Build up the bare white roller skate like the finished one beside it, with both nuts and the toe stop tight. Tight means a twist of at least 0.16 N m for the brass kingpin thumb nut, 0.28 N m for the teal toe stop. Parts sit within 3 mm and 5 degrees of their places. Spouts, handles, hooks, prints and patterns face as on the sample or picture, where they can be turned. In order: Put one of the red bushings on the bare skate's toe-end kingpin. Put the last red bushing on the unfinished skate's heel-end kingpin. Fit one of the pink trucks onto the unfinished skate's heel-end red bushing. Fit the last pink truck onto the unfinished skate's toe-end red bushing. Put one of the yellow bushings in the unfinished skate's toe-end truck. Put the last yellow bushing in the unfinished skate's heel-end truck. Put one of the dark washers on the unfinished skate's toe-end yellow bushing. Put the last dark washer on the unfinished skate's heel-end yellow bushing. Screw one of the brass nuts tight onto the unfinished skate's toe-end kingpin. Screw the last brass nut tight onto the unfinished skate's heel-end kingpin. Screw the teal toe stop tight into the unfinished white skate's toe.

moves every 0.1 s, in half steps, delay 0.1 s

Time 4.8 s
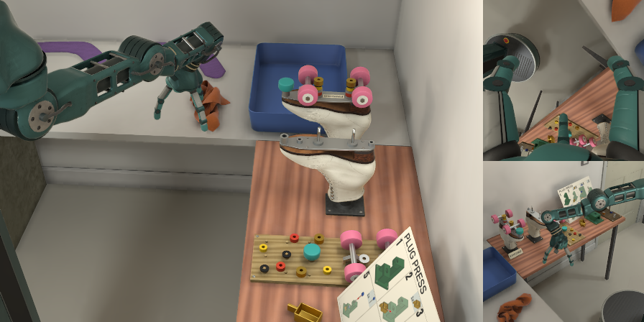C540 R462763622500600500599500513148t500416653i573542653m427542653e444688570

hold
R500494500
R500480500e500478500
R500464500e500468500
R499458498e499462498
R499466498e500466500
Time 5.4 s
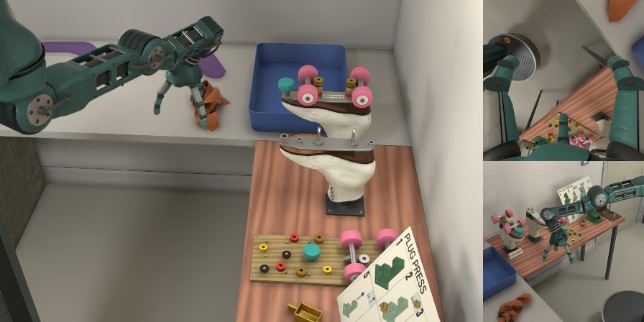C540 R462757622500600500599500513148t500416653i573542653m427542653e444682570

R500482500e499480498
Re499496498
hold
hold
hold
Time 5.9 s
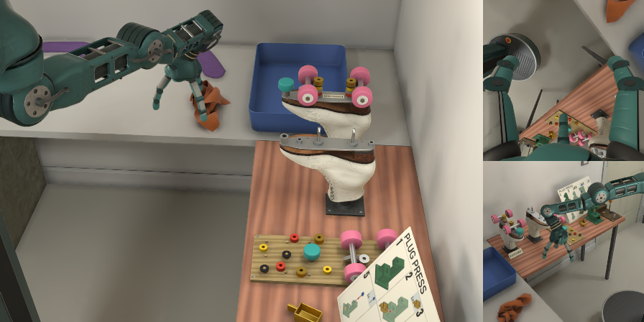C540 R462755622500600500599500513148t500416653i573542653m427542653e444680570

R502508496500504500500t500502500i499499500m501499500e502518496
R502522493498510501500t500507500i494497500m506497500e497544487
R503534488498516501500t500512500i490494500m510494500e493582475
R502538483498520501500t500511500i490494500m510494500
R501540479500522500500t500508500i491495500m509495500
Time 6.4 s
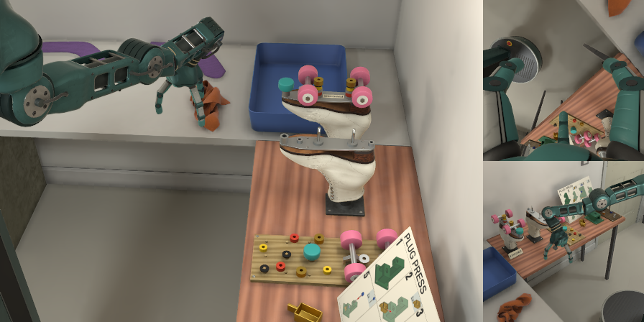C540 R462759620500600500600500505133t500425653i565537653m435537653e444689568

R498544468500528500500t500505500i491495500m509495500
R494550457500534500500t500504500i491495500m509495500
R488552443502538499500t500505500i491495500m509495500
R484550434502538499500t500507500i491495500m509495500
R478546420500536500500t500508500i490494500m510494500
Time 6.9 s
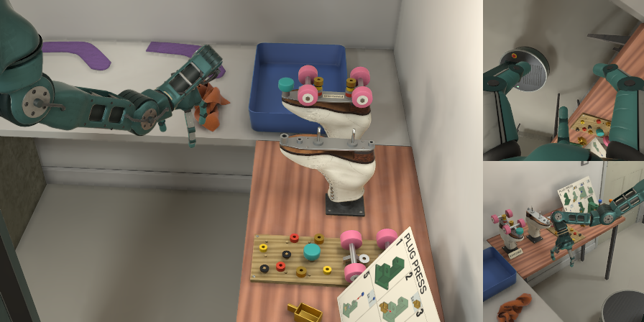C540 R461772609500600500597500476107t500434653i552530653m448530653e439715555

R474544411500534500500t500508500i490494500m510494500
R472540405500532500500t500508500i490494500m510494500
R471536401499530498500t500508500i490494500m510494500
R471534401499526498500t500508500i489494500m511494500
R469532402500524500500t500509500i489494500m511494500
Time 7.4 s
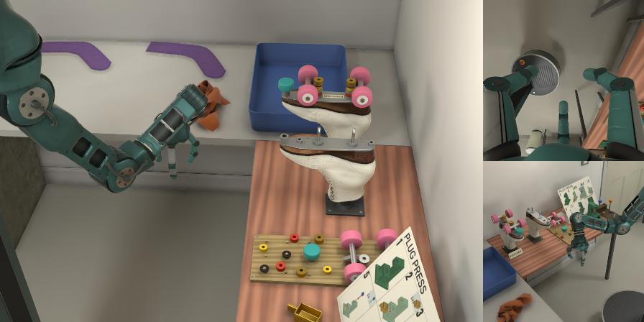C540 R453783583500600500585500447073t500448653i536521653m464521653e424741527

R469530405500524500500t500512500i489494500m511494500
R470528407500524500500t500512500i489494500m511493500
R474524419500520500500t500513500i495497500m505497500
R478518433498516501500t500513499i495497499m505497499
R484514454497512500500t500513499
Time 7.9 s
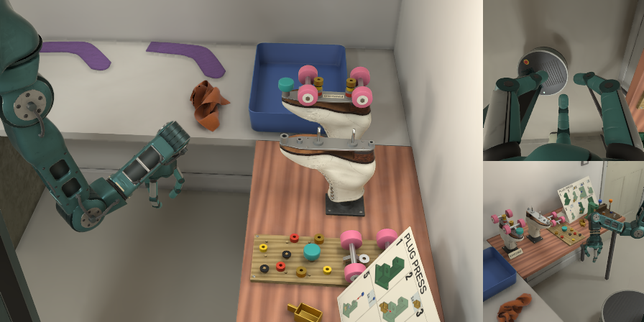C540 R446790560500600501573501432042t500467653i524514653m476514653e409748508

R490510467499508498500t500504498i491495497m509495497
R494506482500504500500t500513494i479488489m521488489
R497502490500502500500t500503501i500500501m500500501
R499502496t500508498i493496497m507496497
Rt500494503i511507505m488507505
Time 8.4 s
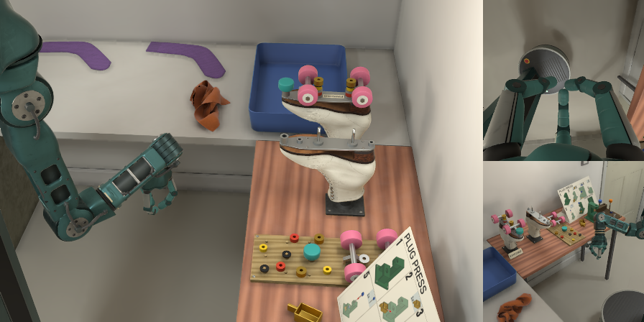C540 R444791555500600500570500429019t500478651i514508650m487508650e405749504

Rt500497502
hold
Rt500500501i504502502m496502502 B501500499
B508500494
B520500484
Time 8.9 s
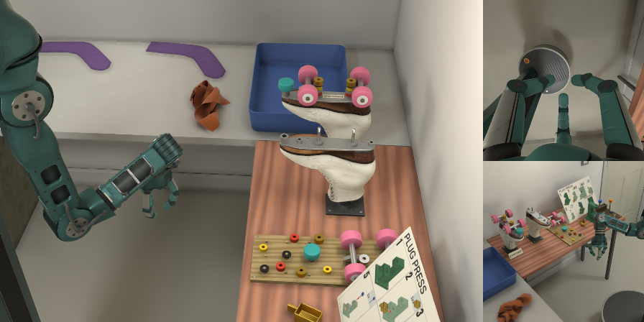C540 R445791555500600500570500429032t500475653i521512652m479512653e406749504

B534499472
B546498462
B555498455
B562497451
R503500498 B565497447
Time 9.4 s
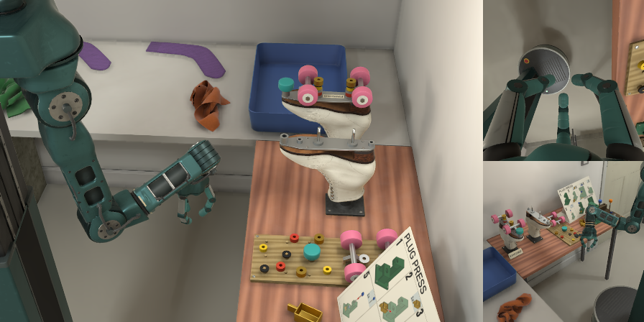C540 R477792547500600500560500420032t500475653i521512653m479512653e431749502

B565497447
B562497451
B556497455
B547498463
B535499473
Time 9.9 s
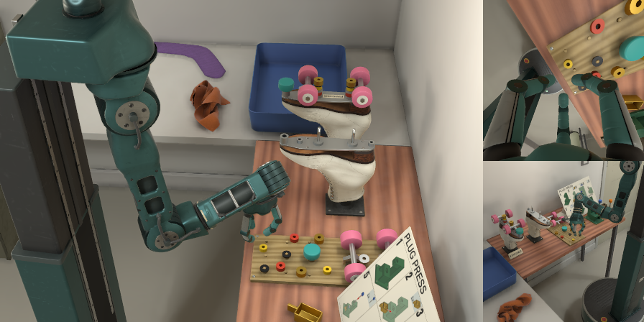C540 R515792530500600500545500411032t500475653i521512653m479512653e461749494

B522499484
R491498505 B509500492
hold
R494498502
hold
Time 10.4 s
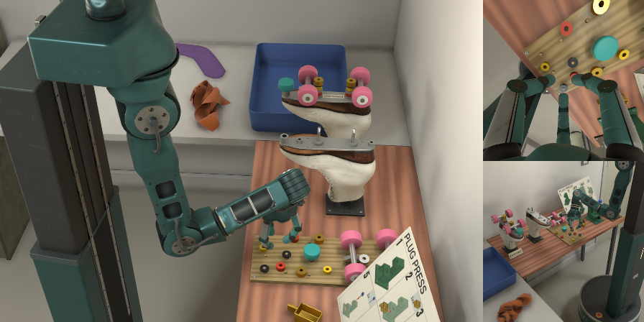C540 R521792527500600500542500409032t500475653i521512653m479512653e467749492

hold
hold
hold
hold
R499500498
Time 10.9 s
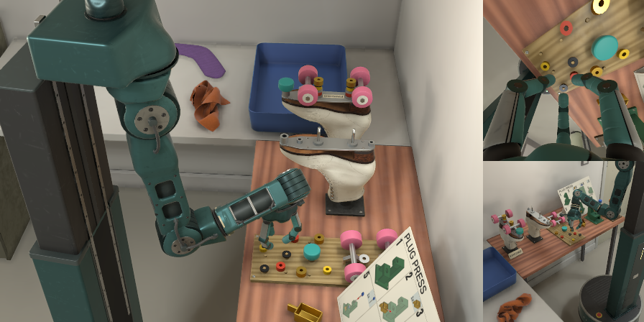C540 R521792527500600500542500409032t500475653i521512653m479512653e467749492

R502508493
R508518484
R513530475
R514534469
R512530473
